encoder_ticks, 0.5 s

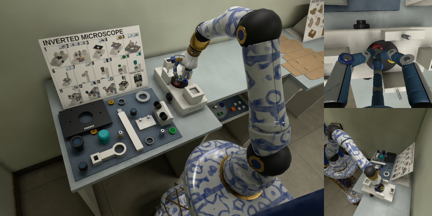R joints -5 35 -20 95 29 53 1, 563 -31 115, 7 19 -98, 86 -50 -3, 12, tips 0 -15 147, 10 8 146, -12 6 147. Torso joints 578. Base. Camera 14 436 754, 50 -37 -78, -44 -89 14
1986,2449,1821,3134,2383,2646,2061,12,0,-15,147,10,8,146,-12,6,147,578,0,0,2048

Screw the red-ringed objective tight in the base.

1918,2477,1726,3137,2460,2662,2505,0,0,-12,145,8,6,145,-13,4,147,578,0,0,2048
